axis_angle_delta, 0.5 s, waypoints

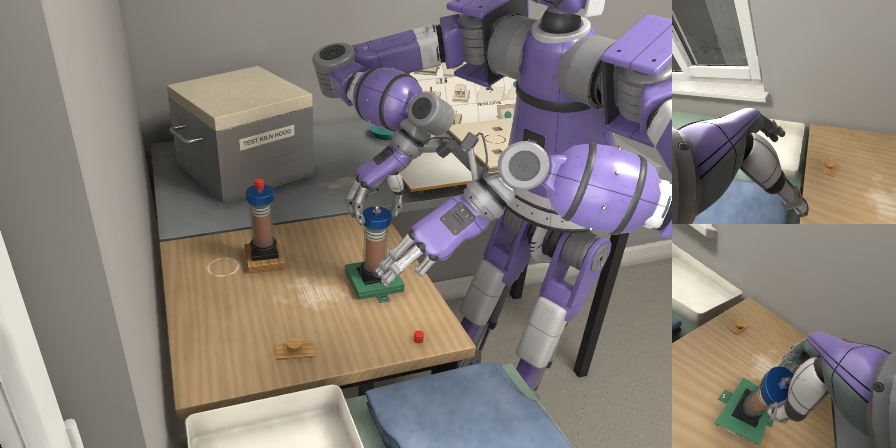R 371 -102 168, 0 1 -100, 93 -37 0, 52, tips 15 13 124, 24 79 125, 7 80 126, -10 42 56. L 511 138 254, 9 -49 -87, -98 -18 0, 96, tips 15 9 124, 23 -103 125, 6 -103 125, -10 -40 66. Base. Camera 1072 714 818, -50 -68 -53, -81 59 0

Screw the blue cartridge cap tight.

right position: 0.0 0.0 0.0; rotation: -0.04 0.02 1.00 10.3; gripper: 5.4; thumb: 0.0 -0.2 0.0; index: 0.0 0.2 0.0; middle: 0.0 0.2 0.0; ring: 0.0 0.0 0.1
left position: 0.0 0.0 0.0; gripper: 9.6; thumb: 0.0 0.0 0.1; index: 0.0 0.0 0.0; middle: 0.0 0.0 0.0; ring: 0.0 0.0 0.0
